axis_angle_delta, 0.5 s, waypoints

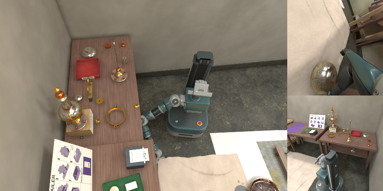R 588 -312 86, 9 -36 -93, 97 25 0, 96, tips 15 -37 106, 15 131 105, 2 131 108, -13 130 104, -31 125 83. Base. Camera 1025 -344 2165, -52 -5 -86, -10 99 0

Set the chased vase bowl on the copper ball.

position: 0.6 -2.4 -5.3; rotation: -0.03 0.95 -0.30 0.1; thumb: 0.0 0.0 0.0; index: -0.1 0.0 0.0; middle: 0.1 0.0 0.0; ring: 0.0 0.0 0.0; little: 0.0 0.0 0.0
base: 0.0 0.0 0.0
